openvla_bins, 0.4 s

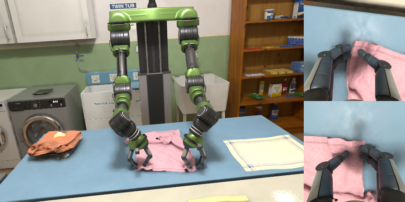R -55 297 1013, 6 95 31, -99 8 -6, 23, tips 0 -21 145, 12 20 146, -12 20 146. L 193 291 982, 8 98 16, -99 9 -6, 16, tips 0 17 145, 12 -16 147, -12 -16 146. Base. Camera 1458, -6 -95 -31

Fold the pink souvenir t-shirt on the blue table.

130 128 128 128 128 128 30 128 133 128 128 125 128 128 124 128 129 128 128 128 128 128 16 128 125 128 128 132 128 128 132 128 128 128 128
